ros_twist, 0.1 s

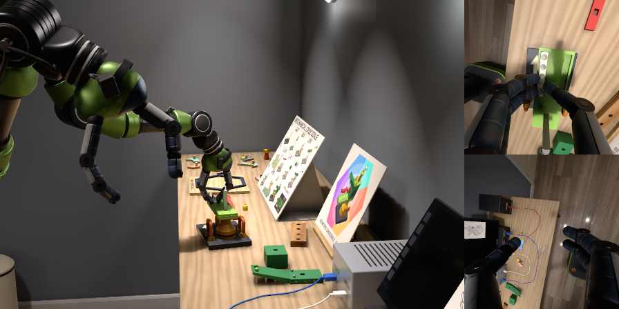R 423 -463 444, 33 -23 -92, -93 -26 -27, 66, tips 0 -42 145, 12 41 147, -12 41 147. L 557 522 114, -8 7 -99, 98 19 -6, 5, tips 0 10 145, 12 -12 146, -12 -12 146. Base. Camera 479 -1227 650, 7 97 -23, 100 -8 -1

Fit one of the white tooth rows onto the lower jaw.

right_twist: {linear: {x: 0.000, y: 0.000, z: 0.000}, angular: {x: 0.00, y: 0.00, z: 0.00}}
right_gripper: {position: 0.067}
right_thumb: {thumb_x: 0.000, thumb_y: 0.000, thumb_z: 0.000}
right_index: {index_x: 0.000, index_y: 0.000, index_z: 0.000}
right_middle: {middle_x: 0.000, middle_y: 0.000, middle_z: 0.000}
left_twist: {linear: {x: 0.000, y: 0.000, z: 0.000}, angular: {x: 0.00, y: 0.00, z: 0.00}}
left_gripper: {position: 0.007}
left_thumb: {thumb_x: 0.000, thumb_y: 0.021, thumb_z: 0.000}
left_index: {index_x: 0.000, index_y: -0.018, index_z: 0.002}
left_middle: {middle_x: 0.000, middle_y: -0.018, middle_z: 0.002}
cmd_vel: {linear: {x: 0.000, y: 0.000}, angular: {z: 0.00}}
